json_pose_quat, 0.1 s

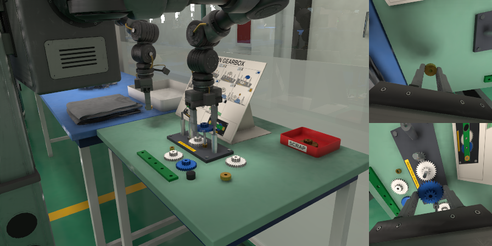R 443 -86 888, 0 0 -100, 98 -18 0, 62. L 422 234 893, 0 0 -100, -49 -87 0, 28. Base. Camera -143 -775 1220, 56 76 -33, 80 -60 -5
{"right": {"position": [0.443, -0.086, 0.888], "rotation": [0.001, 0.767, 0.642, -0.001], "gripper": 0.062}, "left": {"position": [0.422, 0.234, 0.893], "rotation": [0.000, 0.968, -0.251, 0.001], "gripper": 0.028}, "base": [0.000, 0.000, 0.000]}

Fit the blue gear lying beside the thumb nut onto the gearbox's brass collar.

{"right": {"position": [0.443, -0.086, 0.878], "gripper": 0.052}, "left": {"position": [0.422, 0.234, 0.894], "gripper": 0.000}}
